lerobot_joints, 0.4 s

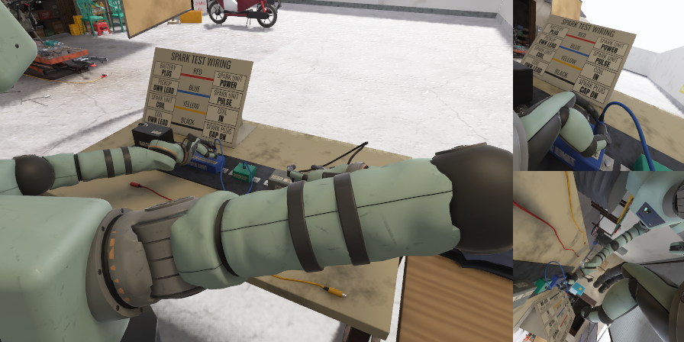R joints 69 125 -95 110 4 73 -46, 409 -426 181, 92 31 -26, -32 95 0, 36, tips 12 15 104, 18 64 105, 3 64 105. L joints 81 6 -66 51 17 -37 146, 672 -193 59, 28 -84 -47, -95 -31 0, 1, tips 15 -29 90, 16 -47 91, 5 -38 52. Torso joints 189. Base. Camera -166 -334 572, 82 2 -57, 3 -100 1
{"right_j1.pos": 69.1, "right_j2.pos": 125.1, "right_j3.pos": -95.2, "right_j4.pos": 109.8, "right_j5.pos": 3.9, "right_j6.pos": 72.7, "right_j7.pos": -46.2, "right_grip.pos": 45, "right_thumb_x.pos": 12.3, "right_thumb_y.pos": 14.8, "right_thumb_z.pos": 104.4, "right_index_x.pos": 17.7, "right_index_y.pos": 63.7, "right_index_z.pos": 105.1, "right_middle_x.pos": 3.2, "right_middle_y.pos": 63.6, "right_middle_z.pos": 104.9, "left_j1.pos": 80.9, "left_j2.pos": 5.6, "left_j3.pos": -65.8, "left_j4.pos": 51.3, "left_j5.pos": 17.3, "left_j6.pos": -36.7, "left_j7.pos": 146.4, "left_grip.pos": 1, "left_thumb_x.pos": 15.4, "left_thumb_y.pos": -28.7, "left_thumb_z.pos": 89.9, "left_index_x.pos": 15.6, "left_index_y.pos": -47.0, "left_index_z.pos": 91.2, "left_middle_x.pos": 5.4, "left_middle_y.pos": -37.7, "left_middle_z.pos": 52.5, "t1.pos": 188.7, "forward.pos": 0.0, "left.pos": 0.0, "turn_left.pos": 0.0}

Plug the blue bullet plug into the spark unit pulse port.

{"right_j1.pos": 69.1, "right_j2.pos": 125.1, "right_j3.pos": -95.2, "right_j4.pos": 109.7, "right_j5.pos": 3.9, "right_j6.pos": 72.7, "right_j7.pos": -46.1, "right_grip.pos": 45, "right_thumb_x.pos": 11.7, "right_thumb_y.pos": 14.0, "right_thumb_z.pos": 104.2, "right_index_x.pos": 17.8, "right_index_y.pos": 64.0, "right_index_z.pos": 104.9, "right_middle_x.pos": 3.0, "right_middle_y.pos": 63.9, "right_middle_z.pos": 105.0, "left_j1.pos": 80.3, "left_j2.pos": 5.1, "left_j3.pos": -65.7, "left_j4.pos": 50.8, "left_j5.pos": 16.2, "left_j6.pos": -36.3, "left_j7.pos": 146.7, "left_grip.pos": 0, "left_thumb_x.pos": 18.4, "left_thumb_y.pos": -48.5, "left_thumb_z.pos": 78.0, "left_index_x.pos": 20.9, "left_index_y.pos": -28.0, "left_index_z.pos": 75.2, "left_middle_x.pos": 5.4, "left_middle_y.pos": -38.4, "left_middle_z.pos": 52.0, "t1.pos": 188.5, "forward.pos": 0.0, "left.pos": 0.0, "turn_left.pos": 0.0}
